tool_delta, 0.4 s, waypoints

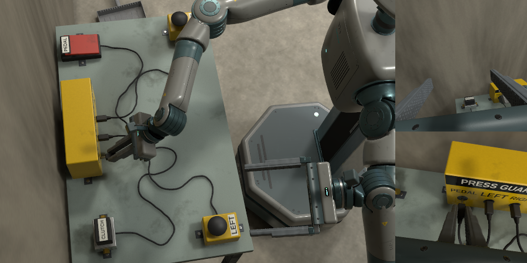R -152 1476 577, -64 77 -10, -15 0 99, 16. L 188 1073 325, -98 19 -4, -6 -7 100, 128. Base. Camera 1539, 6 91 41, 100 -7 0

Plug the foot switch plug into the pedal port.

R517500516500501500492 L500500501500500500500 B500500500
